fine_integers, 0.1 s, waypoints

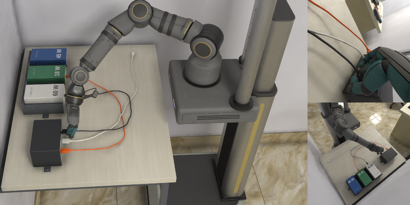R 565 173 44, 30 1 -96, -1 100 0, 15, tips 14 20 92, 14 58 92, 6 36 62. Base. Camera 412 1276 1281, -10 -71 -70, -100 9 5
56504,17280,4358,-101,28418,68,1454,1404,2008,9152,1421,5811,9152,557,3633,6214,0,0,0

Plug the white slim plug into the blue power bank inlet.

56029,17332,8630,-97,28428,71,1324,1443,2038,9093,1421,5696,9149,558,3640,6277,-7,0,0
